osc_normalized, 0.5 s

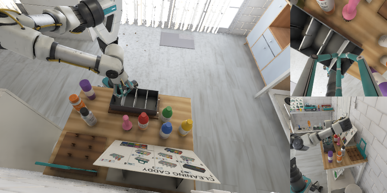R 449 -234 94, 2 1 -100, -77 -64 -2, 0, tips 0 -8 198, 3 3 198, -5 3 198. Base. Camera 839 -474 782, -36 40 -84, 71 70 3

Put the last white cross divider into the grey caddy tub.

[0.001, 0.001, -0.107, 0.000, 0.005, 0.001, 1.00, 0.000, -0.085, 0.033, 0.094, 0.068, 0.050, -0.095, 0.054, 0.044, 0.000, 0.000, 0.000]
